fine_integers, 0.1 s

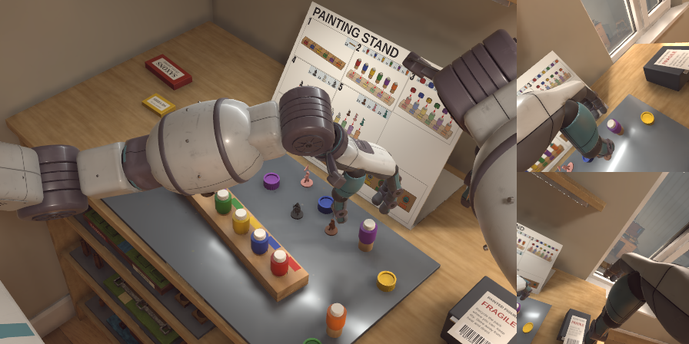R 705 -208 399, 12 1 -99, 99 -10 12, 119, tips 21 -14 152, 30 130 154, 6 130 155. L 723 29 115, -1 0 -100, -96 27 1, 60, tips 21 -18 153, 34 -98 155, 9 -98 155. Camera 55 -473 997, 46 55 -70, 76 -64 0
70525,-20809,39950,22729,20504,1469,11900,2131,-1357,15191,2994,12959,15360,575,13027,15451,72348,2884,11467,18938,-24988,-89,5963,2095,-1770,15322,3394,-9764,15481,870,-9782,15495

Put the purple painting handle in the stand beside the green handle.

70474,-20719,40002,22723,20509,1485,11900,2125,-1353,15192,2996,12954,15362,572,13023,15453,73246,1786,10519,19142,-24950,31,5985,2111,-1695,15323,3363,-9762,15481,867,-9786,15490
